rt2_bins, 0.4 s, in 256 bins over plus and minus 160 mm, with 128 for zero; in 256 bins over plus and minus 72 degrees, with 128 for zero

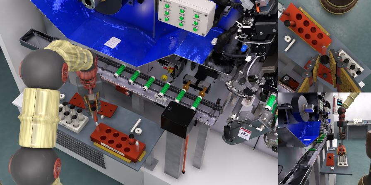R 442 359 204, -1 1 -100, -88 48 1, 23. Base. Camera -29 -457 1428, 42 47 -78, 73 -68 -2

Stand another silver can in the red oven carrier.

0 143 47 127 128 128 128 219 128 128 128
